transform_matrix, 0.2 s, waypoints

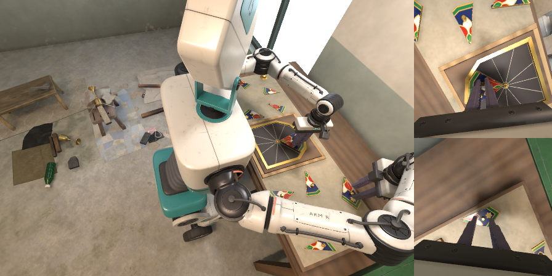R 584 -303 64, 0 0 -100, -59 -81 0, 36. L 470 -41 63, 0 0 -100, -97 26 0, 11. Base. Camera -64 -324 795, 18 49 -85, 96 -29 3
right matrix: 0.810 -0.586 -0.001 0.584 -0.586 -0.810 -0.002 -0.303 0.000 0.002 -1.000 0.064; gripper: 0.036
left matrix: -0.257 -0.966 0.001 0.470 -0.966 0.257 -0.003 -0.041 0.002 -0.002 -1.000 0.063; gripper: 0.011
base: 0.000 0.000 0.000

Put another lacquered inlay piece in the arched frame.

right matrix: 0.815 -0.579 -0.005 0.584 -0.579 -0.815 -0.001 -0.302 -0.003 0.004 -1.000 0.064
left matrix: -0.259 -0.966 0.001 0.470 -0.966 0.259 -0.003 -0.041 0.003 -0.002 -1.000 0.062; gripper: 0.000
base: 0.000 0.000 -0.001
